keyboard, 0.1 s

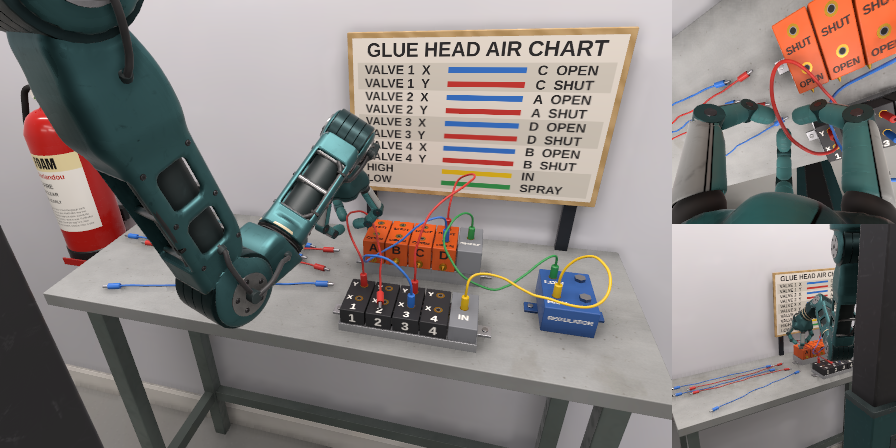R -1 421 747, 7 97 22, 31 19 -93, 22, tips 0 -20 137, 17 10 137, -16 9 137. Base. Camera 534, -3 48 87, 100 5 0

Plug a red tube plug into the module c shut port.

> x8 thumb 0 1 0 index -1 -1 0
